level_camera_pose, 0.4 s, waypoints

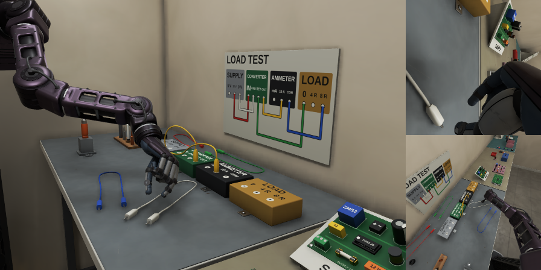R -98 273 682, -22 82 -53, 92 0 -38, 14, tips 13 21 104, 13 58 105, 5 37 63, -8 34 56, -18 33 50. Base. Camera 337, 0 21 98, 100 0 0
R475568421478582447592500462014t500500500i500500500m500500500r500500500l500500500 B500500500

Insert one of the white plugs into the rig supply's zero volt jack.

R475581419478582447592500462013l500500499
